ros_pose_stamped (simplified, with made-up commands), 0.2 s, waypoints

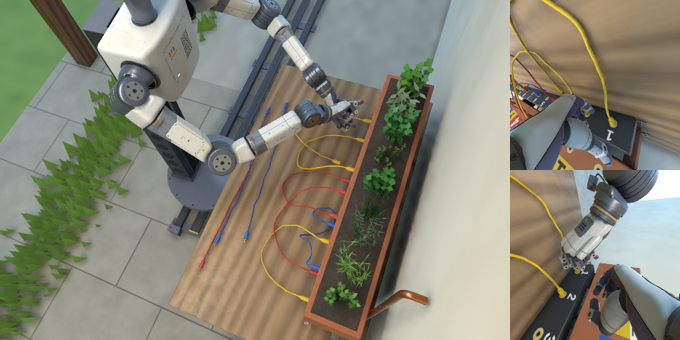R 704 61 142, 74 -8 -67, 9 100 -2, 0, tips 17 36 107, 19 56 108, 7 44 70, -10 41 62, -21 40 56. L 705 154 72, 98 7 -17, 6 73 69, 55, tips 15 2 124, 15 -93 125, 6 -43 75, -10 -40 66, -21 -39 59. Base. Camera 746 -736 1422, -23 37 -90, 94 32 -10
right_pose: {position: {x: 0.7038, y: 0.0608, z: 0.1421}, orientation: {x: 0.037, y: 0.914, z: -0.029, w: 0.404}}
right_gripper: {position: 0.0000}
right_thumb: {thumb_x: 0.0171, thumb_y: 0.0355, thumb_z: 0.1070}
right_index: {index_x: 0.0187, index_y: 0.0564, index_z: 0.1080}
right_middle: {middle_x: 0.0066, middle_y: 0.0437, middle_z: 0.0703}
right_ring: {ring_x: -0.0099, ring_y: 0.0411, ring_z: 0.0621}
right_little: {little_x: -0.0214, little_y: 0.0400, little_z: 0.0561}
left_pose: {position: {x: 0.7051, y: 0.1542, z: 0.0717}, orientation: {x: 0.260, y: 0.718, z: 0.264, w: 0.589}}
left_gripper: {position: 0.0554}
left_thumb: {thumb_x: 0.0147, thumb_y: 0.0023, thumb_z: 0.1243}
left_index: {index_x: 0.0148, index_y: -0.0928, index_z: 0.1252}
left_middle: {middle_x: 0.0063, middle_y: -0.0433, middle_z: 0.0746}
left_ring: {ring_x: -0.0097, ring_y: -0.0400, ring_z: 0.0663}
left_little: {little_x: -0.0213, little_y: -0.0391, little_z: 0.0594}
base: {forward: 0.0000, left: 0.0000, turn_left: 0.000}

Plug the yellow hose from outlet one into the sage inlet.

right_pose: {position: {x: 0.6723, y: 0.0222, z: 0.1572}, orientation: {x: 0.063, y: 0.911, z: -0.080, w: 0.399}}
right_gripper: {position: 0.0167}
right_thumb: {thumb_x: 0.0173, thumb_y: 0.0247, thumb_z: 0.1065}
right_index: {index_x: 0.0171, index_y: 0.0697, index_z: 0.1077}
right_middle: {middle_x: 0.0066, middle_y: 0.0438, middle_z: 0.0739}
right_ring: {ring_x: -0.0099, ring_y: 0.0411, ring_z: 0.0632}
right_little: {little_x: -0.0213, little_y: 0.0401, little_z: 0.0571}
left_pose: {position: {x: 0.6868, y: 0.1446, z: 0.0774}, orientation: {x: 0.264, y: 0.744, z: 0.278, w: 0.548}}
left_gripper: {position: 0.0439}
left_thumb: {thumb_x: 0.0147, thumb_y: -0.0035, thumb_z: 0.1245}
left_index: {index_x: 0.0153, index_y: -0.0800, index_z: 0.1105}
left_middle: {middle_x: 0.0062, middle_y: -0.0433, middle_z: 0.0745}
left_ring: {ring_x: -0.0097, ring_y: -0.0400, ring_z: 0.0665}
left_little: {little_x: -0.0208, little_y: -0.0390, little_z: 0.0591}
base: {forward: 0.0000, left: -0.0001, turn_left: 0.000}
